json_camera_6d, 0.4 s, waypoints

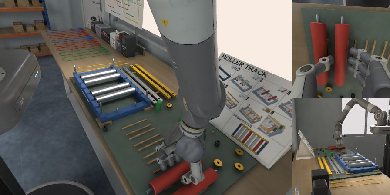R 99 223 548, -8 81 58, -54 -52 66, 42, tips 0 -34 176, 30 32 178, 0 32 178, -30 32 178. Base. Camera 1363, 8 -81 -58
{"arm": {"position": [0.099, 0.223, 0.548], "rotation": [-0.835, 0.262, -0.483, -0.543, -0.525, 0.655], "gripper": 0.042, "thumb": [0.000, -0.034, 0.176], "index": [0.030, 0.032, 0.178], "middle": [0.000, 0.032, 0.178], "ring": [-0.030, 0.032, 0.178]}, "base": [0.000, 0.000, 0.000]}

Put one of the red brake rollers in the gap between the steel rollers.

{"arm": {"position": [0.100, 0.223, 0.549], "rotation": [-0.836, 0.270, -0.478, -0.544, -0.525, 0.654], "gripper": 0.033, "thumb": [0.000, -0.029, 0.176], "index": [0.030, 0.026, 0.178], "middle": [0.000, 0.028, 0.178], "ring": [-0.030, 0.027, 0.178]}, "base": [0.000, 0.000, 0.000]}
